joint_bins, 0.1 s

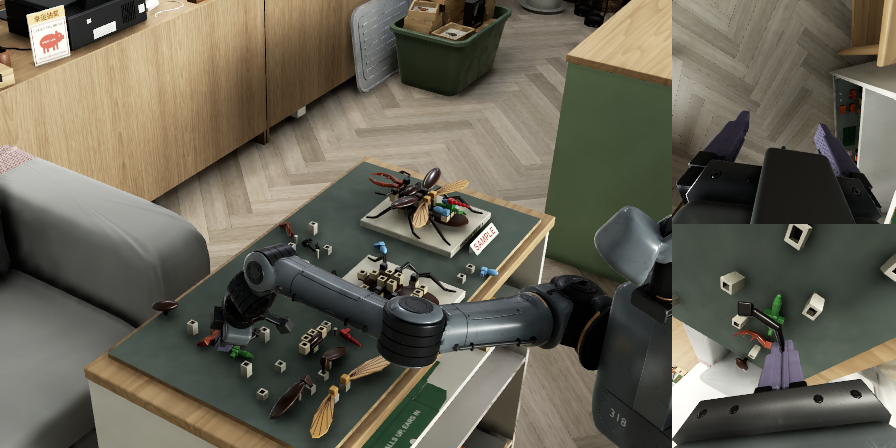R joints 102 1 95 76 58 14 -147, 503 -688 910, 6 -49 -87, 46 79 -41, 5. L joints 22 -10 -37 90 13 -115 26, 462 -37 707, 0 0 -100, 0 -100 0, 94. Torso joints 248. Base. Camera 1135 634 2110, -47 -70 -54, -84 55 2

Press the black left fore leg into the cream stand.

136 139 130 132 137 134 122 0 128 128 128 128 128 129 128 255 129 128 128 128
